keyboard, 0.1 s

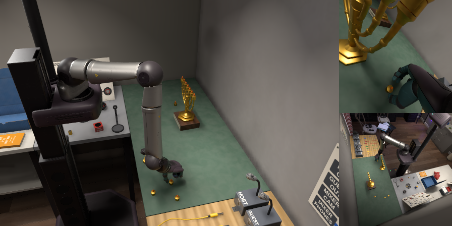R 14 979 846, 0 100 0, 72 0 69, 36, tips 15 21 124, 23 72 125, 6 73 125, -10 40 66, -21 39 59. Base. Camera 1024, 0 58 82, 100 0 0

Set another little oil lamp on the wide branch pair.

> f6
